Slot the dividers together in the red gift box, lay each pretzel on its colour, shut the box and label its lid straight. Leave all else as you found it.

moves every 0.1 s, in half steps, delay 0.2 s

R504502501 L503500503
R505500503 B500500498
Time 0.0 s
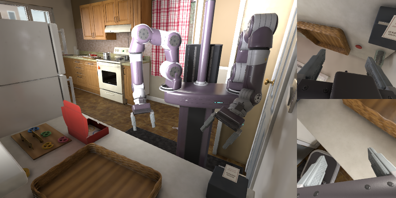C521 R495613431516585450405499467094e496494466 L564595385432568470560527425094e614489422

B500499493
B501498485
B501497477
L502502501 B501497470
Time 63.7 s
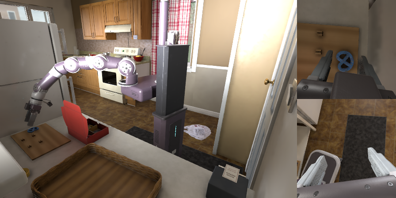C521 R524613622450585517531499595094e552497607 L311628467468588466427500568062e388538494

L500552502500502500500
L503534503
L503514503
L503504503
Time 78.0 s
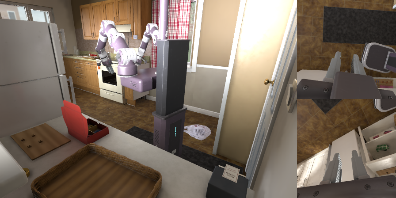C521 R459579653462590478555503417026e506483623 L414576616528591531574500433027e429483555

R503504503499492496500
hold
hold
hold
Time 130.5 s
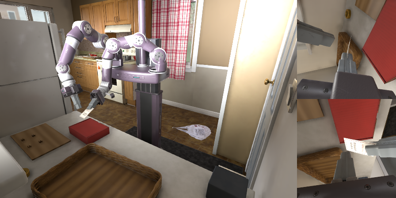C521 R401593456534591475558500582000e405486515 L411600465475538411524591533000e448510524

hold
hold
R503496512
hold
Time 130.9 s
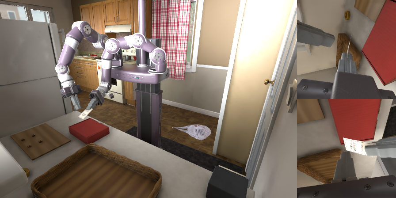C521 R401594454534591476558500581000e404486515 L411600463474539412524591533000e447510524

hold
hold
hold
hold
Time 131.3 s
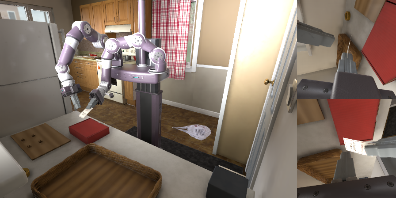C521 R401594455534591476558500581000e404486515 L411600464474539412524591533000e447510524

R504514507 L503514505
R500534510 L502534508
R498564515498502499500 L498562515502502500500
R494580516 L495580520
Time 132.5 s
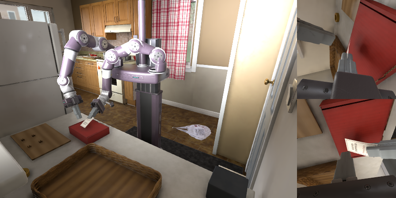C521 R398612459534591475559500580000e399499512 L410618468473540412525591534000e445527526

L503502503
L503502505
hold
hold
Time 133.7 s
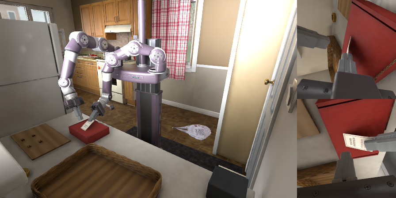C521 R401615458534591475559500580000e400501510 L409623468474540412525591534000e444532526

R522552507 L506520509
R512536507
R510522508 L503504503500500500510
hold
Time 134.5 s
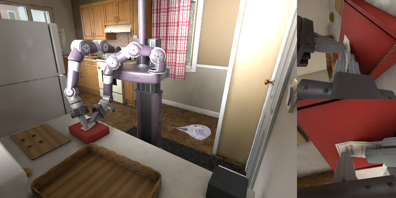C521 R406629458534591474561500580000e402512506 L410627470473540412525591533010e445537527

L517502518
L525498525
L534492520500500500511
L549480498
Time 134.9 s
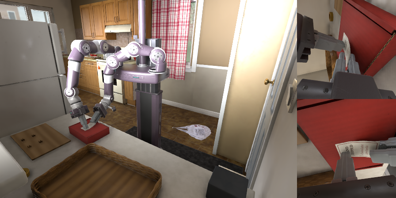C521 R406629458534590474561500580000e402512506 L412627472473540412525591534010e445536528

L562468476500498500521
R510498508 L570458456
R514490513 L573452447500498500507
R522488523 L571450445
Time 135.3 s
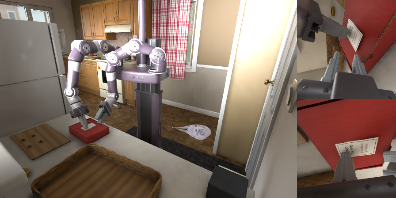C521 R406629458534590474561500580000e402512506 L422622470473540412525591534031e446531528

R529492534498498500500 L564454451
R528502528 L549466465
R519512518 L532480480
R511514512 L517490492
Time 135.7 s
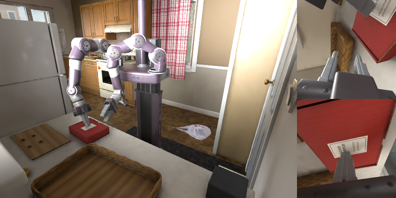C521 R409627462533591475561500580000e403509507 L436612459473541413525591534038e450520516

R508508508
R508496508
R512490514
R522488523
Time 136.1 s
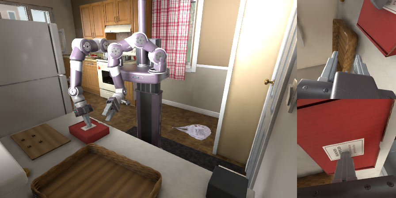C521 R410629463534591475560500580000e403510507 L438610457473540412525591534038e452517512

R531494536
R528504530
R519512520
R513514509
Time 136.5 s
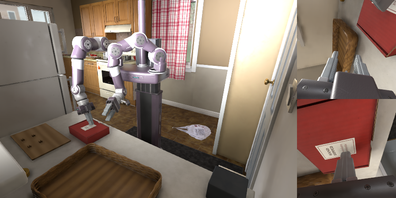C521 R413627468533591475561500579000e405507508 L438610457473540412525591534038e452517512

hold
R508494508
R508478508498496500510
R504456507
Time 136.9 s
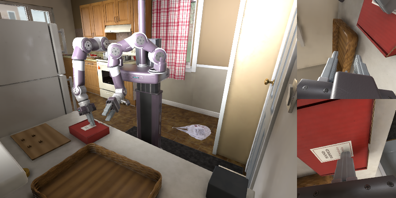C521 R413629468534591475561500580000e405509508 L438610457473540412525591534038e452517512

R498438507496498499516
R483426514498500499500
R466420523498500499510
R455424527498498500500
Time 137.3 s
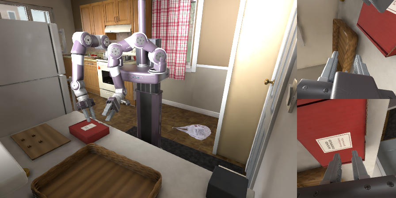C521 R411616469534591474561500579026e404497511 L438610457473540412525591534038e452517512

R453436528498498500504
R465456525
R480474517
R492488510
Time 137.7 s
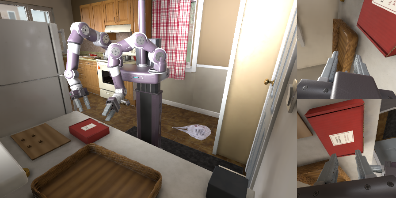C521 R401604473533591474561501580040e401488518 L438610457473540412525591534038e452517512

hold
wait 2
R507502502
hold
hold
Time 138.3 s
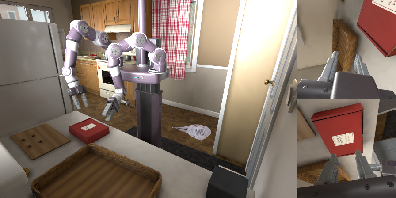C521 R399601474533591474560500580040e399485521 L438610457473540412525591534038e452517512

L501504506
hold
hold
hold
hold
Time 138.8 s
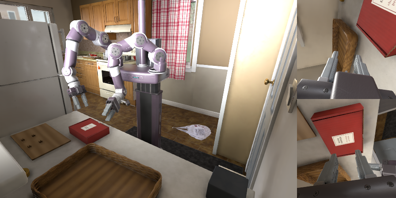C521 R399601474533591474560500580040e399485521 L438610457473540412525591534038e452517513

hold
hold
hold
hold
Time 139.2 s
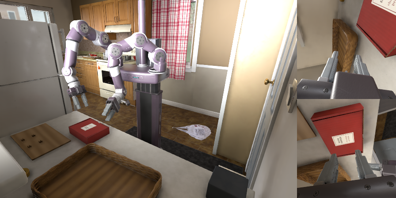C521 R399601474533591474560500580040e399485521 L438610457473540412525591534038e452517513

hold
hold
hold
hold
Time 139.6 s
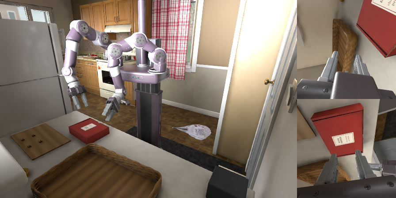C521 R399601474533591474560500580040e399485521 L438610457473540412525591534038e452517513

done
